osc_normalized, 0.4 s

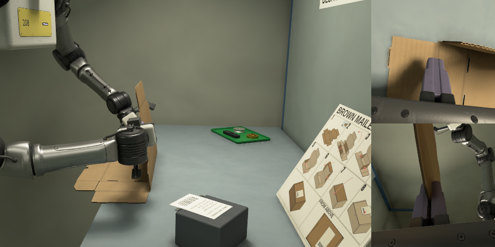R 374 -12 992, -4 100 0, -98 -4 -18, 2. L 327 351 864, 60 -28 -75, 3 -93 37, 0. Base. Camera 548 -1072 1253, -4 97 -22, 100 5 2

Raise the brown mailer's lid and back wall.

[0.244, 0.011, 0.006, -0.005, 0.374, 0.003, 0.53, -0.531, -0.225, -0.006, 0.172, -0.057, 0.017, 0.99, 0.000, 0.000, 0.000]
